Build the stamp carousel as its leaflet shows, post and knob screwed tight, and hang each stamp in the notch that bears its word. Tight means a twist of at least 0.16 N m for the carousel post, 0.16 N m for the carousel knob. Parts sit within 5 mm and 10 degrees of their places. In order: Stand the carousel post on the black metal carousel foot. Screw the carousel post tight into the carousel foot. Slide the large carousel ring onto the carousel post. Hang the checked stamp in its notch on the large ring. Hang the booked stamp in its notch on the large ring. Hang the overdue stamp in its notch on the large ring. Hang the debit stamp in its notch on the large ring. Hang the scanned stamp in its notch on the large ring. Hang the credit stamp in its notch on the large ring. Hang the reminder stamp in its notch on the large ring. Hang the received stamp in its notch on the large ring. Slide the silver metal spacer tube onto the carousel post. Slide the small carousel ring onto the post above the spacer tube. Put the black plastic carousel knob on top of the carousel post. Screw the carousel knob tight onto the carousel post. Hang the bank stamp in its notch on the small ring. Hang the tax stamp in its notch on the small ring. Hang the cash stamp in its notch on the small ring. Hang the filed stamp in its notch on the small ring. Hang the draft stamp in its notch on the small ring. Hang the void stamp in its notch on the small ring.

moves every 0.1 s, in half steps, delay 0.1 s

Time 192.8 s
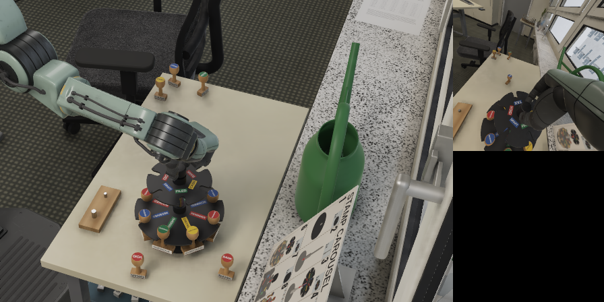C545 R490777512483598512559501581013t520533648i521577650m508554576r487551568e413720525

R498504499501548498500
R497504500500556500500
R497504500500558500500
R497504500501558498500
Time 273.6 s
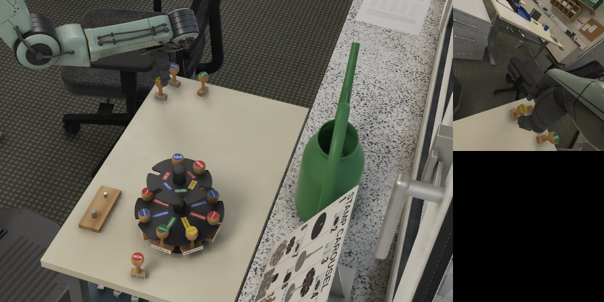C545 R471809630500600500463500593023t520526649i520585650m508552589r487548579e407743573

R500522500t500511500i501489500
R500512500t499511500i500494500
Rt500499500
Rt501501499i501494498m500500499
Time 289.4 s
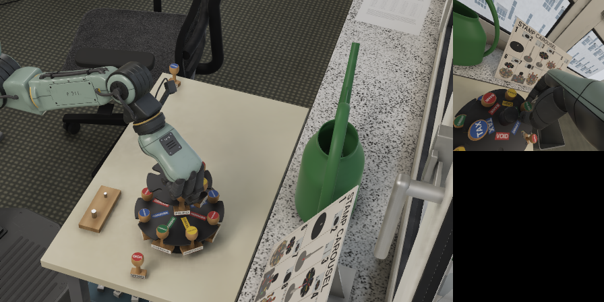C545 R491782499500600500573500432012t519534648i521578650m509554576r486552567e390750547

R497454510500498500500t500497500i499502500
R496448525500494500500t500493500i499507500m500499503r500498503
R494460556500484500500t500490500i499509500m500498505r501497507
R492478585500472500500t500493500m500500507r501497508
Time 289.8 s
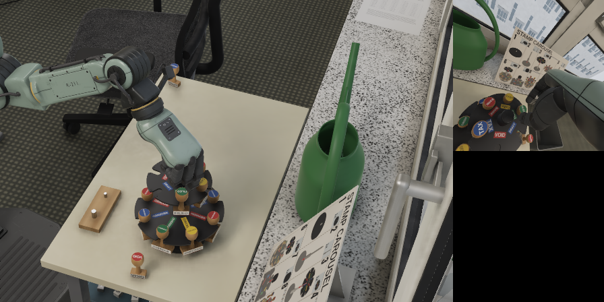C545 R490771504501600500575499434019t519530648i520582650m509553578r486551569e390750548

R489494601500458500500i500504500m499500507r500498507
R490506604502448501500m499500507r500500505
R490514604502442501500m500499505r500500504
R490518604502440501500m500500503
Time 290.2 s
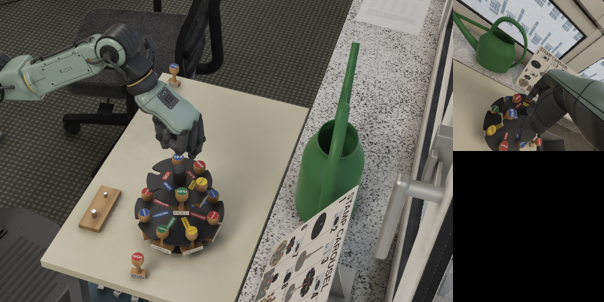C545 R488771526500600499593499463027t519524648i520588650m508552587r486548578e383752552

R490520604502440501500m500500502
R489524605503440500500
R490524604503442500500
R490526604503442500500
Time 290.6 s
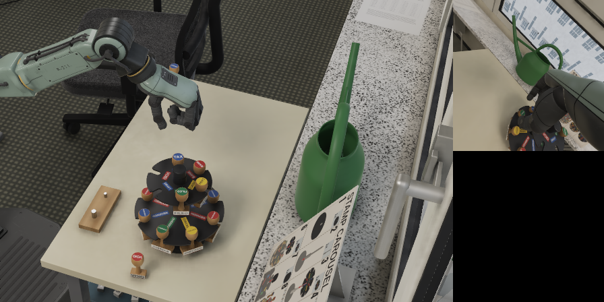C545 R486775549500600499600500508027t519524648i520588650m508552589r487548580e379753555

R490528604503440500500
R490528604502440501500
R491528602502440501500
R491528602504440501500
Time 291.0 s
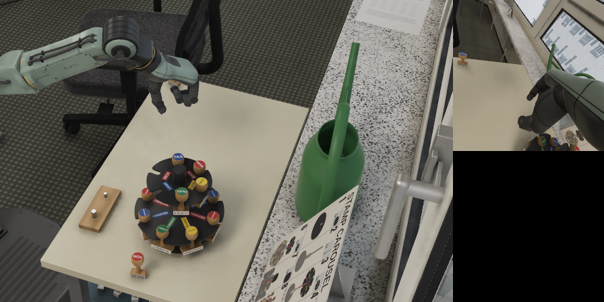C545 R484781572500600498586501551027t519524648i520588650m508552589r487548580e380753557

R491530602504440501500
R491530602503440500500
R491530602502442501500
R494530602502442501500
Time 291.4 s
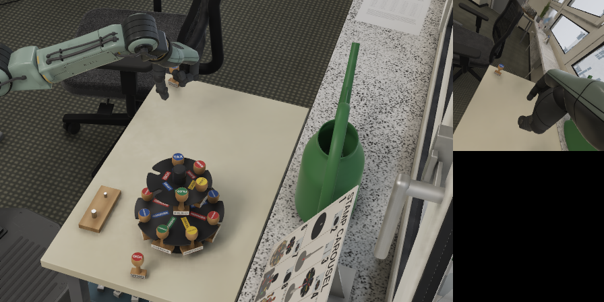C545 R482787595500600499554501584027t519524648i520588650m508552589r487548580e388751560

R494532602503440500500
R494534602503442500500
R495534600503444500500
R495534600502446501500
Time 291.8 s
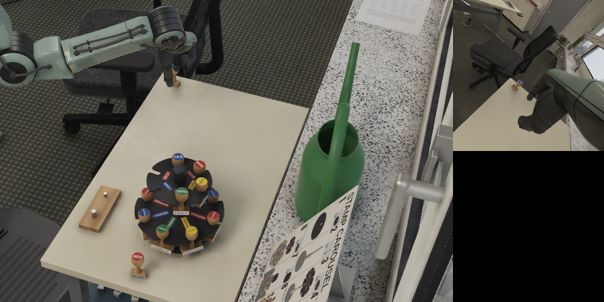C545 R481795618500600499512501599027t519524648i520588650m508552589r487548580e401747567

R497536602502456501500
R498536597503468500500
R497530579503482500500
R498524557503492500500
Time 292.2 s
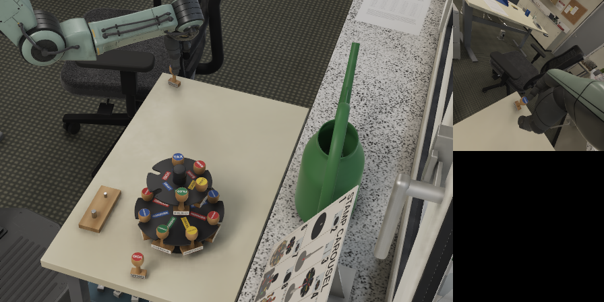C545 R480803639500600499481501598027t519524648i520588650m508552589r487548580e412740578

R499520530
R499518512
hold
hold
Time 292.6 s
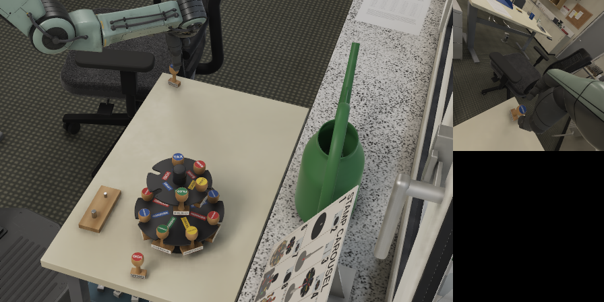C545 R480807645499600500479500598027t519524648i520588650m508552589r487548580e414738580

R501500498
hold
hold
R500518500t501501501i500498500
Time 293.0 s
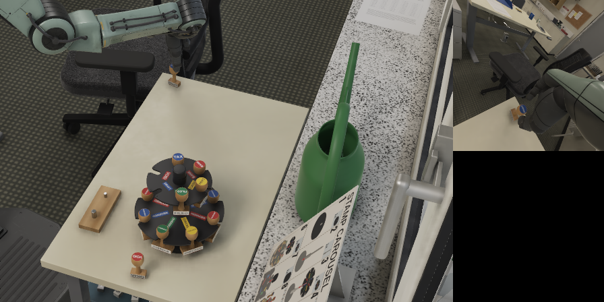C545 R480807645500600500479499598027t519524648i520588650m508552589r487548580e414738580

R500532500t500504500i500495500
R498530499t500508500i500491500
R500522500498500499500t500510500i501490500
R500512500t500511500i501489500
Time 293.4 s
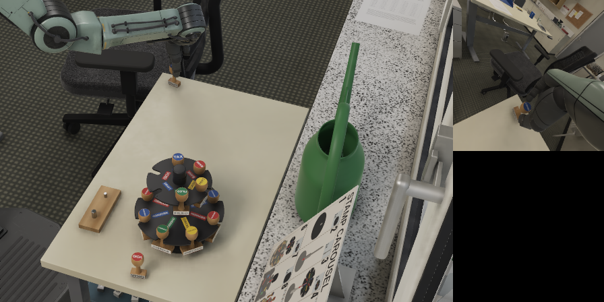C545 R480813645500600500479500598015t519531649i520580650m508552589r487548580e415737581

Rt500510500i501494500
Rt500499500i500498500
R498498499t501502499i501494498m500500499r500500499
R498488499t501506498i501490497m500500496r500500496
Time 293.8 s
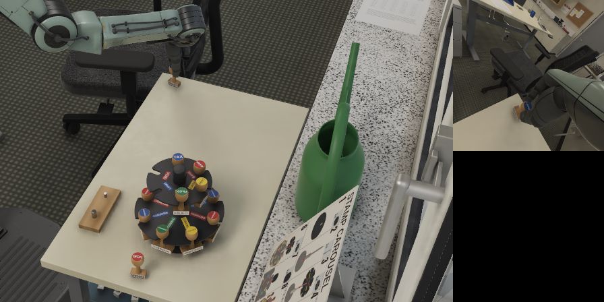C545 R480813645500600500479500598011t519534649i521576651m508552589r487548580e415737581

R501476493500502500500t501509497
R504466475500504500500t501511497i501491498m500500496r500500496
R507462455500510500500m500500496r500500497
R508460438500522500500m500500496r500500497
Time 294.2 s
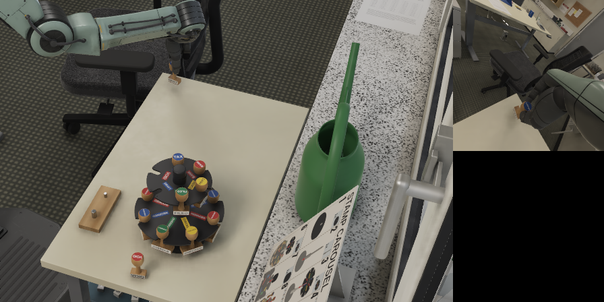C545 R481807640501600500484500599009t520535648i521576650m508552584r487548574e412740577

R507456429500534500500i502490497m500500496r500501497
R506456428500544500500
R504460430499554502500m500500496r500501497
R504464430499560502500
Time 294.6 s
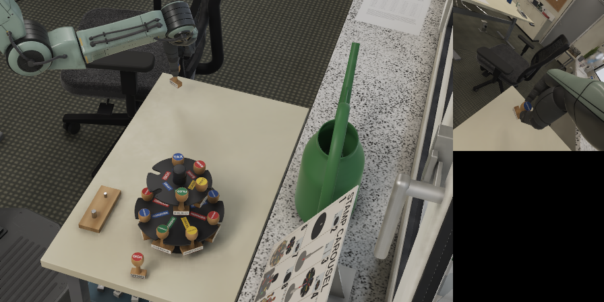C545 R482797624500600500517500599009t520535648i521575650m508552579r487549571e400747568

R503466431499560502500t501509498m500501497r500501497
R502468430500560500500
R500470429500560500500
R497472429499560502500t501510498m500501499r500501499
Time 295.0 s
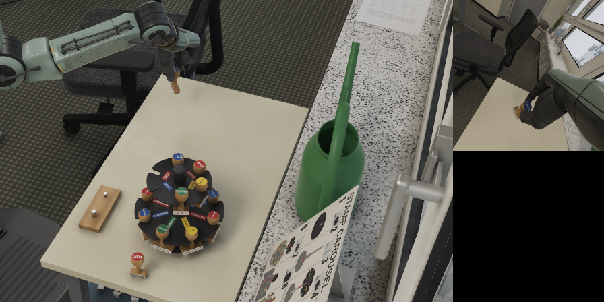C545 R482789608500600501559500581010t520535648i521575650m508553577r487550568e387752562

R497474429497560500500
R496476428497562500500
R493478428498562499500
R491480427498560499500
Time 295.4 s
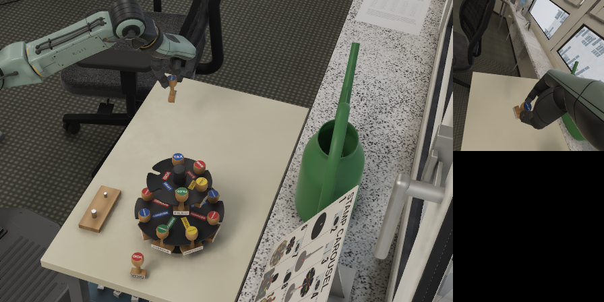C545 R481784592500600500589500545010t520535649i521575650m508554576r486551567e376754559

R491482424499560502500
R491484424499560502500
R487488426497560500500
R487490426497560500500
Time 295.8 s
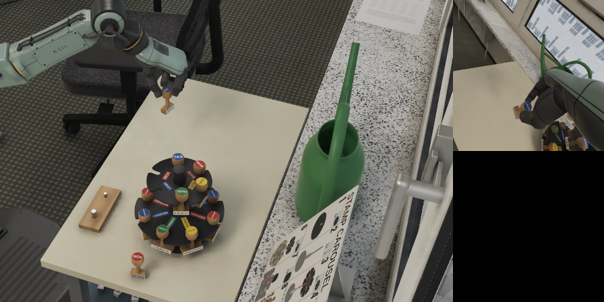C545 R478780575500600501600500500010t520535649i521575650m508554576r486551567e369754558

R485492425497562500500
R482494425497562500500
R481498424497560500500
R480500426497560500500
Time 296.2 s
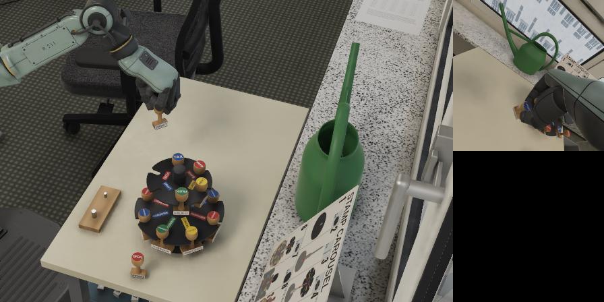C545 R474779559500600501589500455010t520535649i521575650m508554576r486551567e366754558

R481502427499560502500
R481502427499560502500
R482502425498562503500
R482502425498562503500
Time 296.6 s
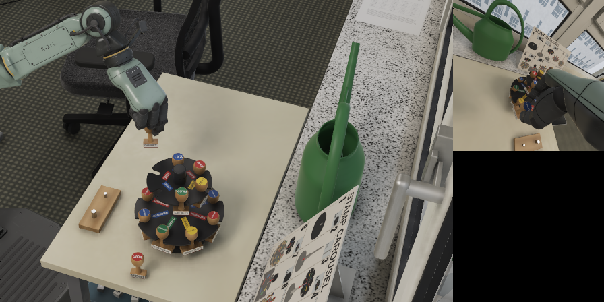C545 R470779542500600501559501419010t520535649i521575650m508554576r486551567e369754558

R485502425497560500500
R486502423497560500500
R489500423499560502500
R494502417498560503500
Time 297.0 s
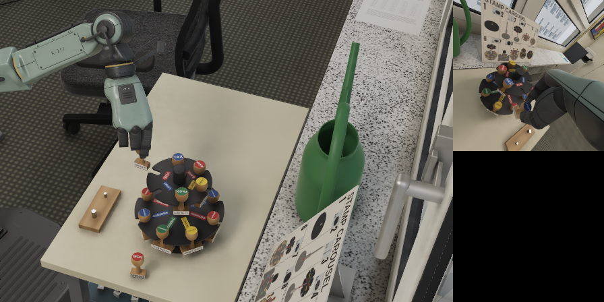C545 R466779525501600501517501401010t520535649i521575650m508554576r486551567e377754557

R500504406498556503500
R510504403499544502500
R522502408499528502500
R527502430497514500500
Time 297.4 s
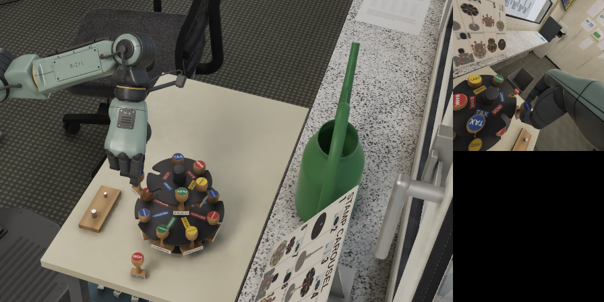C545 R468780505500600501483501401010t520535649i521575650m508554576r486551567e390751552

R525502459
R516502482
hold
hold
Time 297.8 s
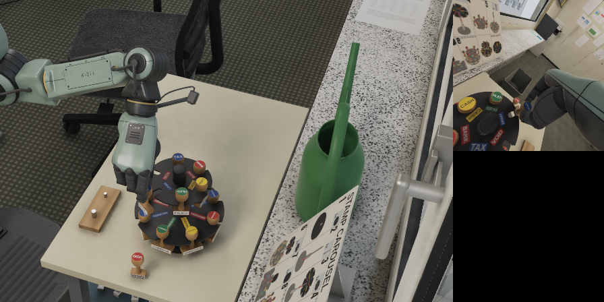C545 R472780499500600500481500402010t520535649i521575650m508554576r486551567e394749549

R500500500
hold
hold
R507500508
R516502515
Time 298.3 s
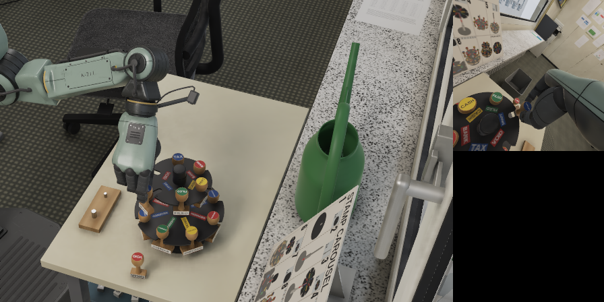C545 R472780499500600500481500402010t520535649i521575650m508554576r486551567e394749550

R521502519
R522502517
R520504516
R517504514
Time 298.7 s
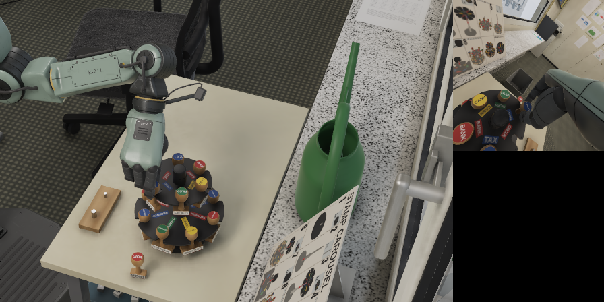C545 R477781503500600500481500402010t520535649i521575650m508554576r486551567e398748550

R509506507
R505508504
R502506501t502510498
hold
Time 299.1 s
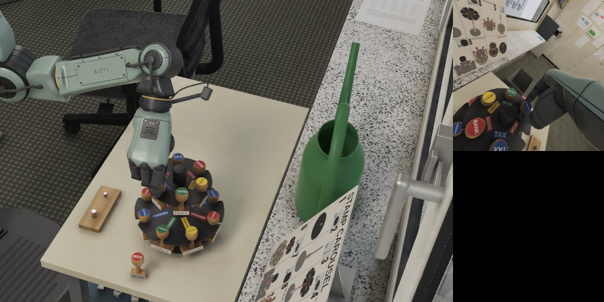C545 R479782504500600500481500402010t520535649i521575650m508554576r486551567e399748551

hold
hold
Rt501505499i500495499
Rt499500500i500499500
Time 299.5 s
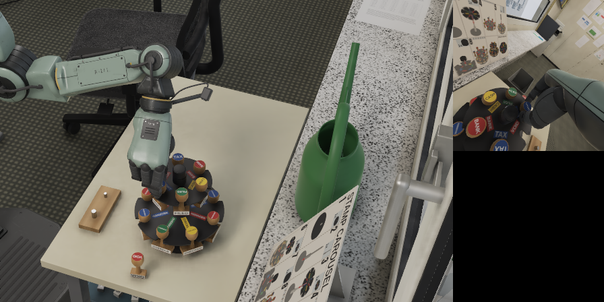C545 R479783504500600500481500402011t520535649i521575650m508554576r486551567e398748551

Rt500499500i500501500
R500496500
R500484500t500499500i500501500
R500472500i500501500
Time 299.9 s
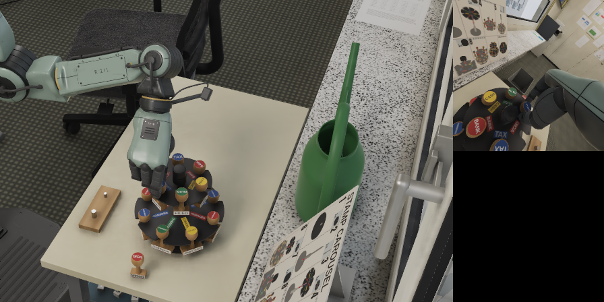C545 R479782504500600500481500402013t520533649i521577650m508554576r486551567e399748551

R496468499500498500500t500495500i499505500m500500501r500500501
R489474494500496500500t500493500i499508500m500501504r500498506
R473488479499488502500t500492500i499510500m500498508r500499506
R458504462500478500500m500500507r500499507
